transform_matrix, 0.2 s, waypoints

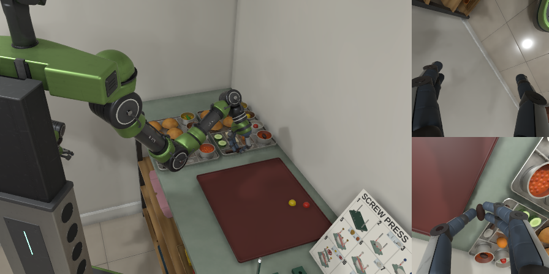R 533 -534 941, 2 4 -100, 38 93 4, 12, tips 0 -15 145, 12 13 146, -12 15 147. L 414 293 734, 37 7 -93, -93 11 -36, 126, tips 0 75 145, 12 -74 147, -12 -74 147. Base. Camera -820 -727 2002, 78 20 -59, 26 -96 3
right matrix: -0.927 0.375 0.018 0.533 0.376 0.926 0.037 -0.534 -0.002 0.041 -0.999 0.941; gripper: 0.012; thumb: 0.000 -0.015 0.145; index: 0.012 0.013 0.146; middle: -0.012 0.015 0.147
left matrix: -0.072 -0.927 0.368 0.414 -0.992 0.106 0.073 0.293 -0.106 -0.359 -0.927 0.734; gripper: 0.126; thumb: 0.000 0.075 0.145; index: 0.012 -0.074 0.147; middle: -0.012 -0.074 0.147
base: 0.000 0.000 0.000

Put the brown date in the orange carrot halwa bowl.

right matrix: -0.999 -0.042 -0.008 0.539 -0.042 0.999 0.026 -0.479 0.007 0.027 -1.000 0.939; gripper: 0.000; thumb: 0.000 -0.013 0.144; index: 0.012 0.011 0.146; middle: -0.012 0.013 0.146
left matrix: -0.067 -0.926 0.372 0.414 -0.992 0.102 0.075 0.293 -0.107 -0.364 -0.925 0.735
